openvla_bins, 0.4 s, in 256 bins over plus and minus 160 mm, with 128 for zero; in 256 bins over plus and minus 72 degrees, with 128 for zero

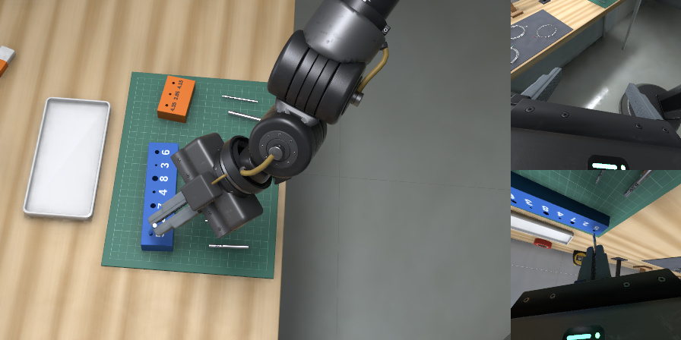R -113 63 1038, -72 48 51, 51 86 -9, 4. L 371 498 690, -56 -31 77, 82 -33 46, 110. Camera 1015, 5 -48 -88

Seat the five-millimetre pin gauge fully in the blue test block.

128 129 130 129 129 128 3 128 128 128 128 128 128 255
